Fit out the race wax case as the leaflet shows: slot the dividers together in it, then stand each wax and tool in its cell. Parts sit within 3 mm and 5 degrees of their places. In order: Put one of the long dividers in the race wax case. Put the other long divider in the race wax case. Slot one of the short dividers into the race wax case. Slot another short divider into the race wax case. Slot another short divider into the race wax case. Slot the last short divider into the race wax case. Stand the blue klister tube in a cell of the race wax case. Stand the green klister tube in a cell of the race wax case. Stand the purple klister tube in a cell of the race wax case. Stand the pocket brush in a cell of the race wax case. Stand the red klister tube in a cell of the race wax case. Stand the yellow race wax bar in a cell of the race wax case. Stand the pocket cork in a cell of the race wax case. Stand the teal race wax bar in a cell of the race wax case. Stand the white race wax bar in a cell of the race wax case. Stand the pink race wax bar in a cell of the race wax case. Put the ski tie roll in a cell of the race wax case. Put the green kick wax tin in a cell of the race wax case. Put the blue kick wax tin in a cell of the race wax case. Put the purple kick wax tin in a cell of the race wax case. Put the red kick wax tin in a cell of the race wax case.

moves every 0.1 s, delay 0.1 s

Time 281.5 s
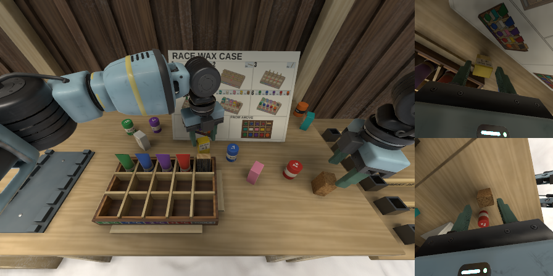C547 R579584297500600499472500404057e638530247 L496594331500600500593500537055e426537296 E500547

hold
L500500500500500500480
hold
hold
hold
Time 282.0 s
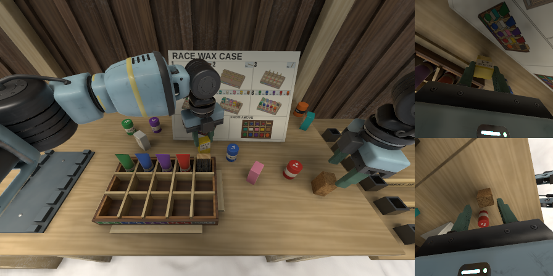C547 R579584297500600499472500404057e638530247 L496595331500600500593500537038e426538296 E500547

L500500500500500500496
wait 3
L500494500
L500487500e500488499
L500474499e501483499
L499462498500502500500e500479498
L497452492500507500500
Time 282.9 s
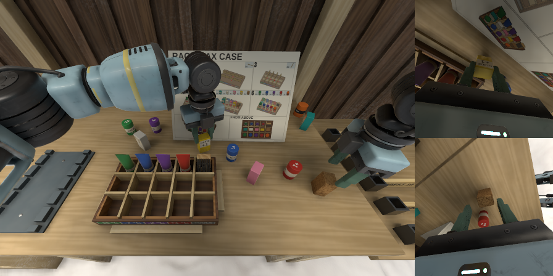C547 R579584297500600499472500404057e638530247 L496589331500600500593500537037e426533296 E500547

L494447484500511500500
L489453471500512500500
L485463460500512501500
L481478451499512501500e471486490
L480493447499513500500e469493490
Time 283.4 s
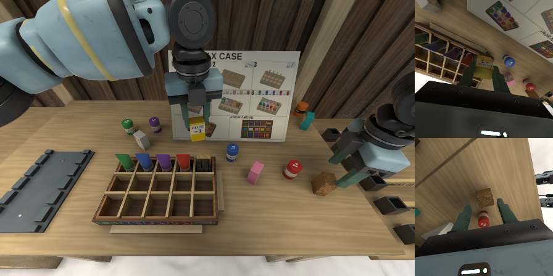C547 R579584297500600499472499404057e638530247 L491564319500600501598499519037e419522293 E500547

L482512452499512500500e472505493
L485527460499510501500e478512496
L490535475
L496535489499502500500
L499528496
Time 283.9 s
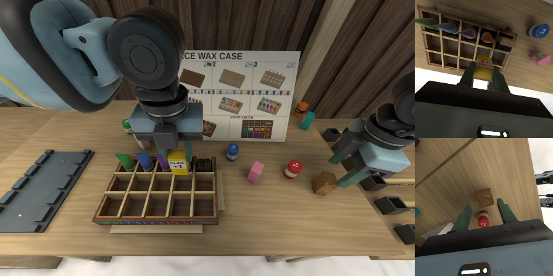C547 R579584297500600499472500404057e638530247 L483571297500600501600500501037e406524290 E500547

L500520499
L500510500
hold
hold
hold
